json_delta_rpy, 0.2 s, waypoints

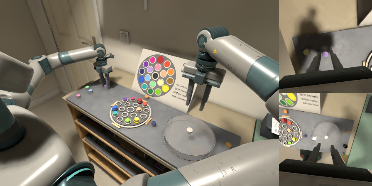R 560 -269 248, 0 0 -100, 0 -100 0, 44. L 655 374 37, 0 0 -100, 0 -100 0, 40. Base. Camera 54 -364 664, 64 47 -61, 58 -81 -1

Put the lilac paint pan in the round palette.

{"right": {"position": {"x": 0.1, "y": 0.0, "z": -0.1}}, "left": {"position": {"x": -0.1, "y": -0.5, "z": -0.2}, "grip": 0.00}, "base": {"forward": -0.1, "left": 0.1, "turn_left": 0.0}}
